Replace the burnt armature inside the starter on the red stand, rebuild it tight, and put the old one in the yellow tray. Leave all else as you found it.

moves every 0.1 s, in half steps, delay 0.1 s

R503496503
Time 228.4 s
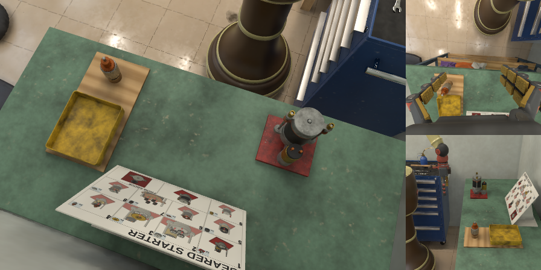C574 R488656402500600500597500478132e542510451

B502500500
B507500500
B515499500
B522498500
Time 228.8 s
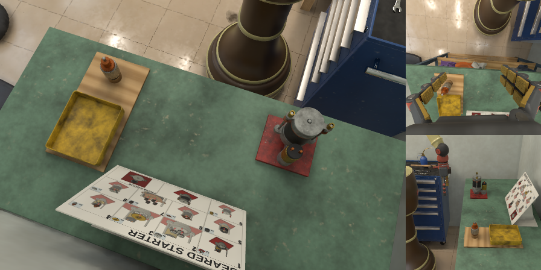C574 R488656400501600500597500478132e541510448

R500500494 B528498500
B533498499
B537498499
B539497500
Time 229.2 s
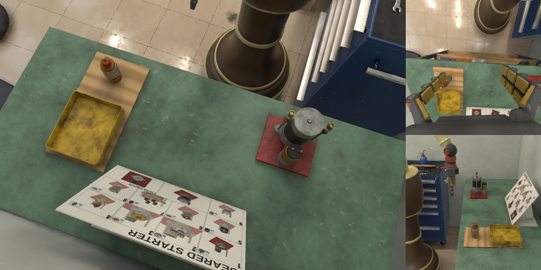C574 R483656387501600501597499478132e537511435

B539497500
B537497500
B533498499
B528498500
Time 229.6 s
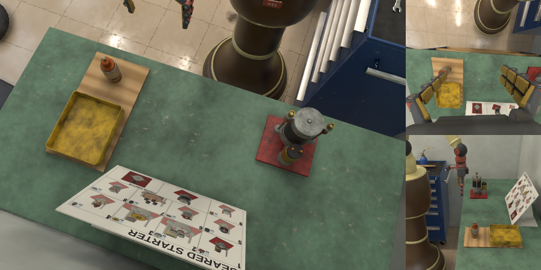C574 R479656372501600501597499477132e533510422

B522499500
B515499500
B508500500
hold
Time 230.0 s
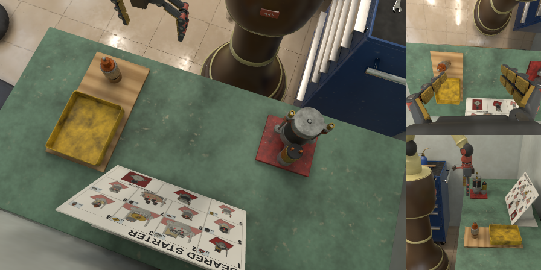C574 R477656366501600501597499477132e531510415

hold
hold
hold
hold
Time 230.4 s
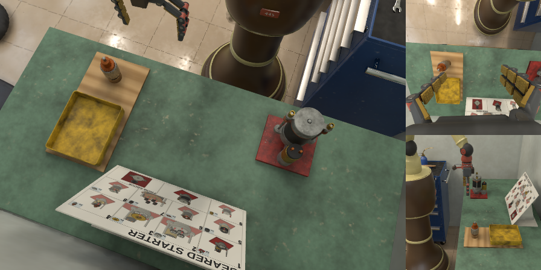C574 R477656366501600500597499477132e531510415

hold
hold
hold
R528498489500516500460
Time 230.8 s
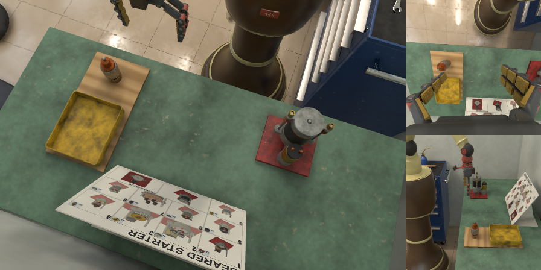C574 R477656366501600501597500477132e531510415

R552500475500534500460
R579502459500552500460
R592504453499560501500
R600504450499564499500
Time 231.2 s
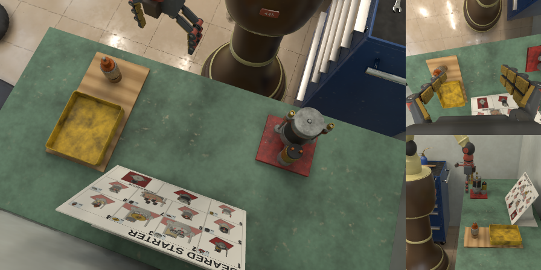C574 R491657358500600501584501447129e537509412

R600504450497564497460
R598504450497566497460
R598504450499566499460
R596504449499566499460
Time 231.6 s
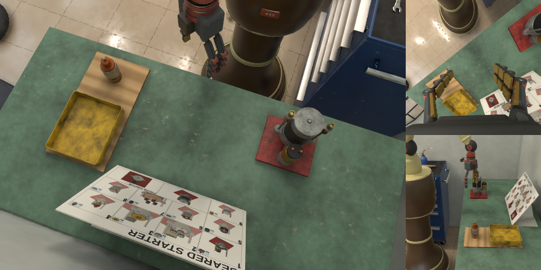C574 R511659348500600501550501414096e545509407

R598504450499566499460
R598504450497566497460
R598504450496566498460
R596504449499566499460
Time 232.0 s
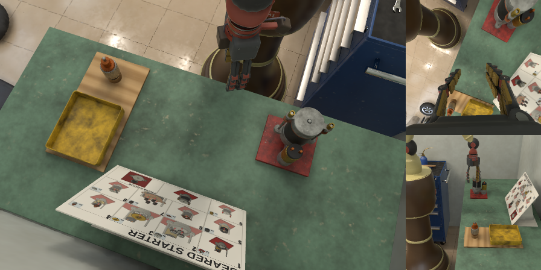C574 R531660336499600500505500400059e554510401

R598504450499566499467
R596504449497566497500
R595504450497566497500
R595504450497566497500
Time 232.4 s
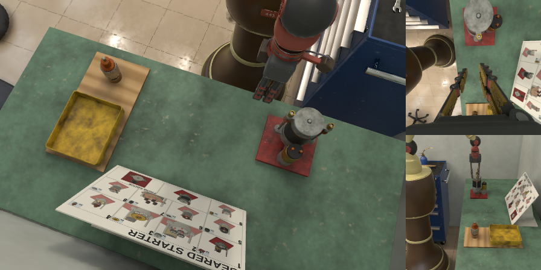C574 R549661327499600500464500407027e560512396

R590504451497564497500
R574502460499554499500
R555500472499540499500
R529498485497522497500
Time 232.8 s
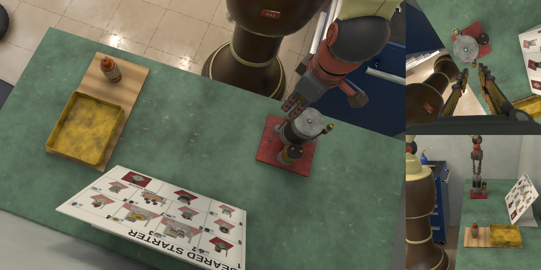C574 R567663317499600501427499431026e570516389

hold
hold
hold
hold
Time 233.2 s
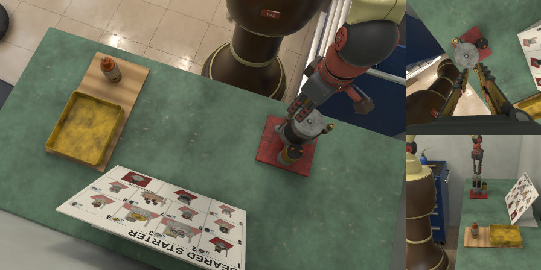C574 R568663316500600500425500434026e570516388

hold
R500496503
hold
hold
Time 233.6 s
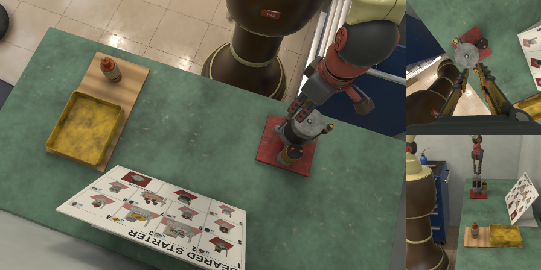C574 R569663316500600500425500434026e570516389

hold
R488508505500498500500
R481522509501496501500
R483530508
R490528504500498500500
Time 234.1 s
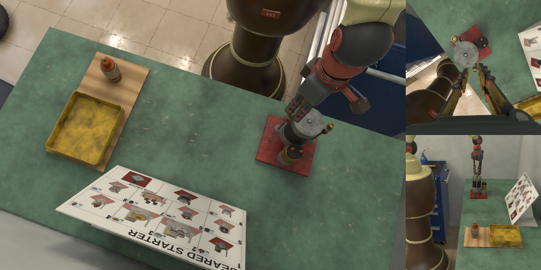C574 R566666317499600500426500432026e569518386

R497526503
R498522504
R500512506
R500502503
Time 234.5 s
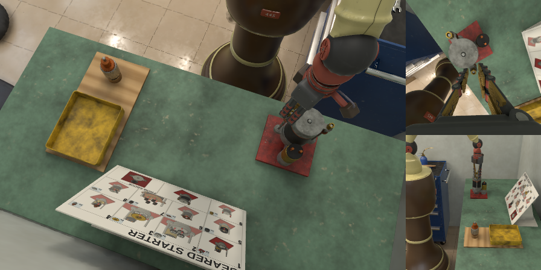C574 R566672317500600500427500432026e569521384

hold
R497496503500500500474
R497496503
hold
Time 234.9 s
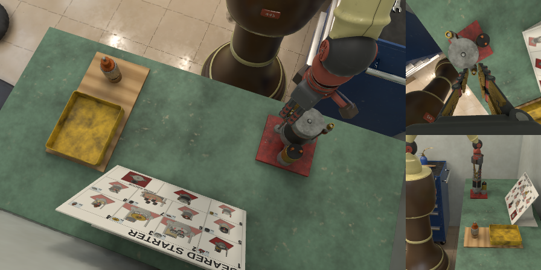C574 R566672317499600500427500432026e569521384

hold
hold
hold
hold
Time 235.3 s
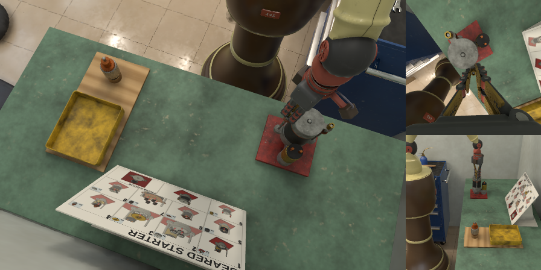C574 R566672317499600500427500432012e569521384

hold
hold
hold
R498496504500452500500
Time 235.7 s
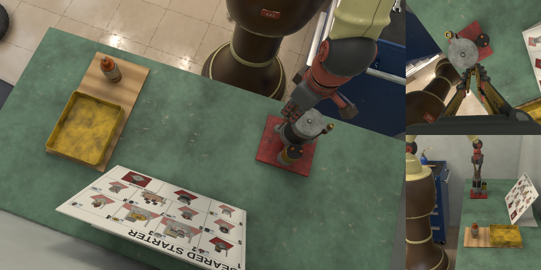C574 R566672317500600500427500432011e569521384

R498496504500404500500
R498496504500380500500
R498496504500380500500
R498496504500378500500
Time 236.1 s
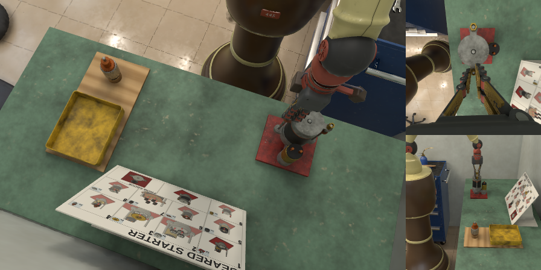C574 R566672317500600500493500400011e568521384

R498496504500378500500
R498496504500380500500
R498496504501380501500
R500496503501378501500
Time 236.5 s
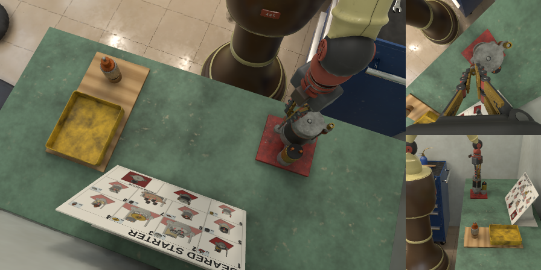C574 R566672317500600500572500430011e568521384

R500496503500378500500
R500496503500380500500
R500496503500380500500
R500496503500378500500
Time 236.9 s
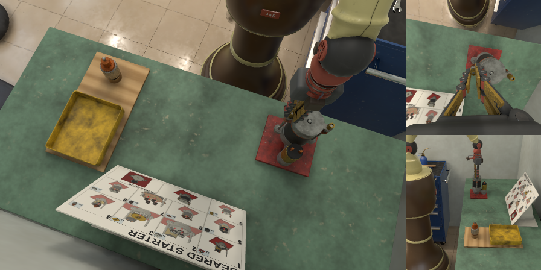C574 R565672317500600500600500509011e568521384

R500496503501378501500
R500496503501378501500
R500496503500380500500
R500496503500380500500
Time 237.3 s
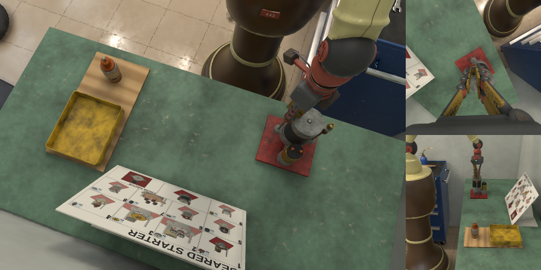C574 R566672317500600500557500582011e568521384

R500496503500378500500
R500496503500378500500
R500496503500380500500
R500496503500380500500
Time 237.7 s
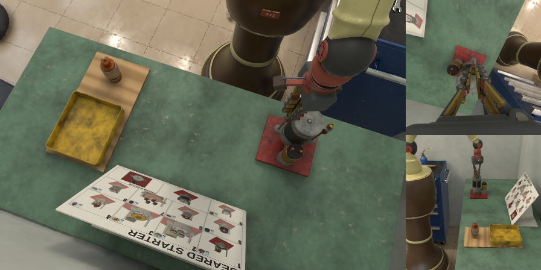C574 R566672317500600500474500597011e568521384

R498496504500378500500
R498496504499378501500
R498496504499386501515
R498496504500428500511
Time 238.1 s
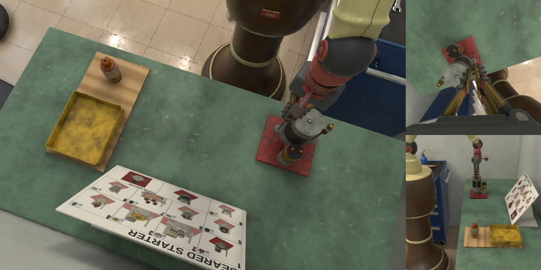C574 R566672317500600500410500544011e568521384

R498496504500472500500
hold
R500496503
hold
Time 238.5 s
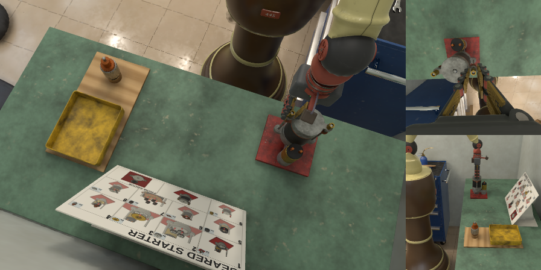C574 R566672317500600500405500532022e568521384

hold
hold
R497496503500548500500
R497496503500596500500
R499496501500620500500
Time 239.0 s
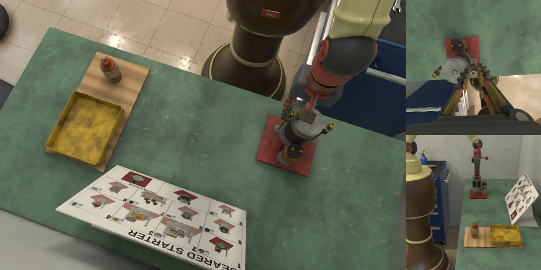C574 R566672317500600500410500543022e568521384

R499498501500622500500
R499498501500622500500
R497496503499622499500
R497496503499622499500
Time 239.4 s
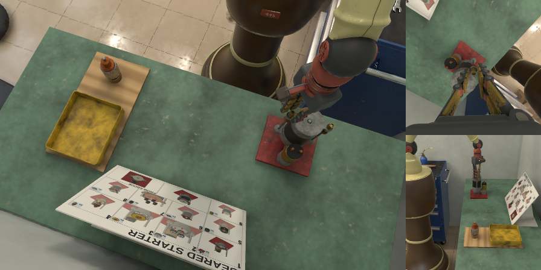C574 R566672317500600501485499599022e568521384

R498496504500622500500
R498498504500622500500
R499496501500622500500
R498496504500622500500
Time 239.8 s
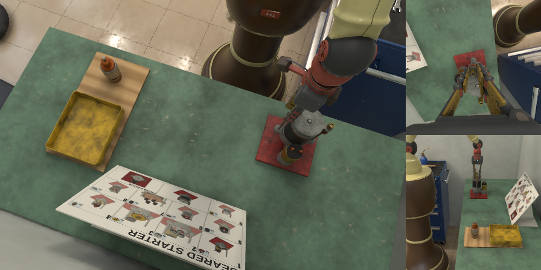C574 R566672317500600500566500575022e568521384

R498496504499622499500
R498498504499620499500
R497496503500620500500
R497496503500622500500
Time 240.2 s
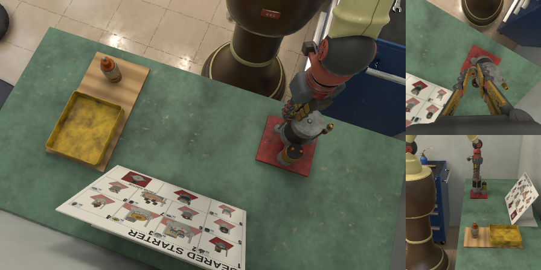C574 R566672317500600500600500498022e568521384

R500496503499622499500
R500498503499622499500
R498496504500622500500
R498496504500622500500
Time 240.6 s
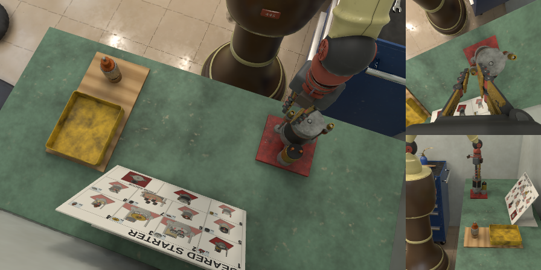C574 R566672317500600500562500422022e568521384

R500496503499622499500
R500498503499622499500
R500498503499622499500
R500498503500620500500
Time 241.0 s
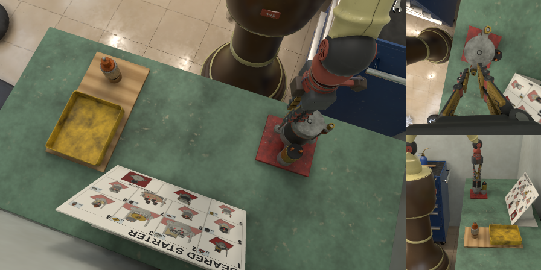C574 R566672317500600500480500402022e568521384

R500496503500612500478
R499496501500574500500
hold
R497496503
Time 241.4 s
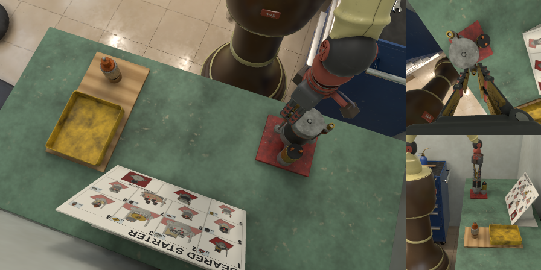C574 R566672317500600501425500434020e569521384

hold
hold
hold
hold
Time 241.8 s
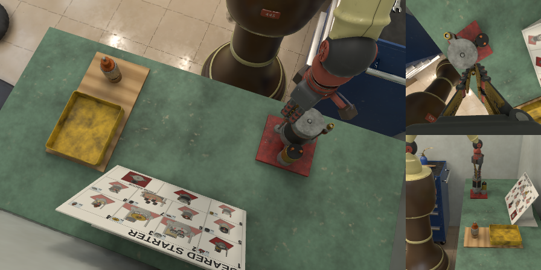C574 R566672317500600500425500434012e569521384

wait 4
R498494504
hold
hold
R497494505500452500500
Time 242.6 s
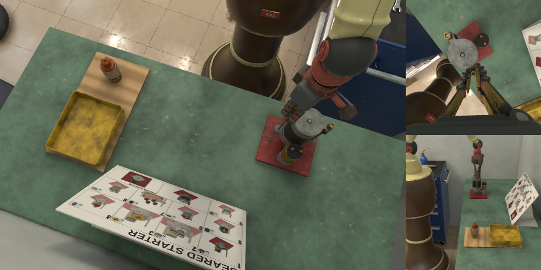C574 R566672317500600500425500434011e568521384

R497494505500404500500
R497494505500380500500
R497494505500378500500
R497494505500378500500
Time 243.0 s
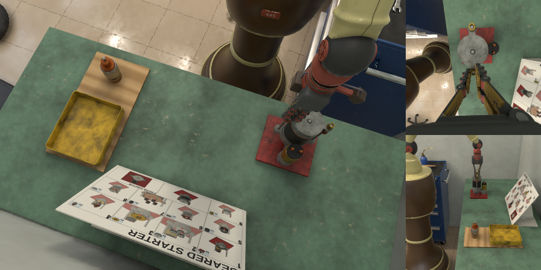C574 R566672317500600500491500400011e568521384

R498494504500378500500
R498494504500376500500
R498494504500376500500
R498494504500378500500
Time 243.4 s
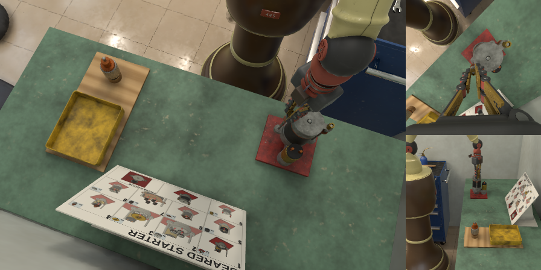C574 R566672317500600500570500429011e568521384

R498494504501378501500
R498494504501376501500
R498494504500376500500
R498494504500378500500
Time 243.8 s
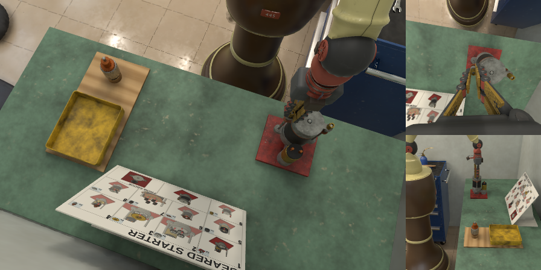C574 R565672317500600500600500508011e568521384

R498494504500378500500
R498494504500376500500
R498494504501376501500
R498494504500378503500
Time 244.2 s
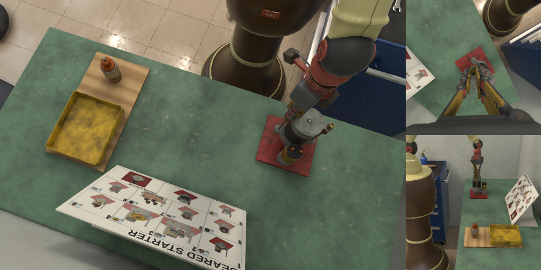C574 R566672317500600500558500582011e568521384

R498494504500378500500
R498494504500376500500
R498494504500376500500
R500494506500378500500
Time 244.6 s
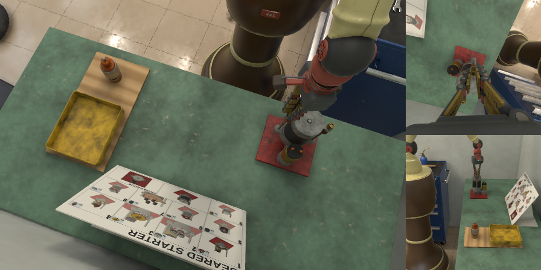C574 R566672317500600500475500597011e568521384

R500494506500378503500
R500494506500376503500
R497494505500384500514
R497494505500426500511
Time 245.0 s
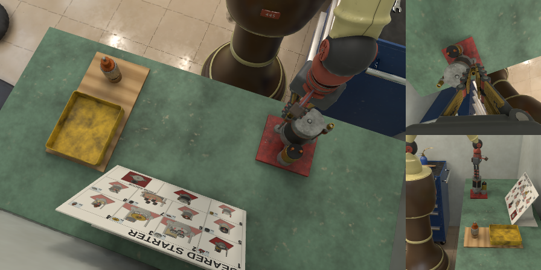C574 R566672317500600500410500545010e568521385

R497494505500470500500
R498494504
hold
hold
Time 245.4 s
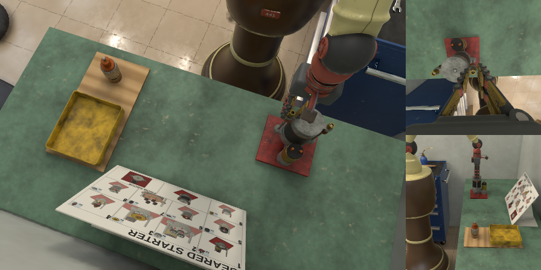C574 R566671317500600500405500532022e568520385

hold
hold
hold
R498496504500548500500
